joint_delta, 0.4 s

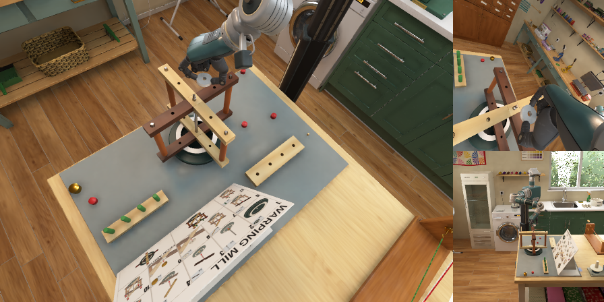R joints 101 64 -109 89 62 -99 118, 530 -466 298, 0 0 -100, -8 -100 0, 19, tips 17 23 107, 17 69 107, 6 45 62, -10 43 56, -22 42 51. Torso joints 898. Base. Camera 909 -408 726, -42 3 -91, -10 99 9

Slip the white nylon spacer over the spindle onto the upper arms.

R452486503431482558485485t500503499i500495499m500500500r500500500l500500500 T502 B500500500
